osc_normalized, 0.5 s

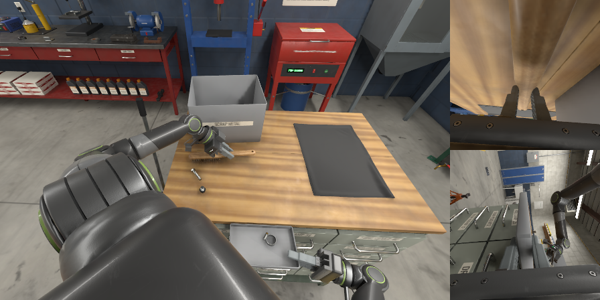R 367 60 983, -50 86 -1, 0 1 100, 20. L 481 444 1036, 52 -43 -74, 64 77 0, 19. Camera 109 63 1618, 46 51 -73, 74 -67 0

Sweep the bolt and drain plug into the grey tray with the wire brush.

[0.000, 0.000, 0.000, 0.000, 0.000, 0.000, 0.99, -0.274, 0.382, -0.003, 0.001, -0.003, 0.541, 1.00]
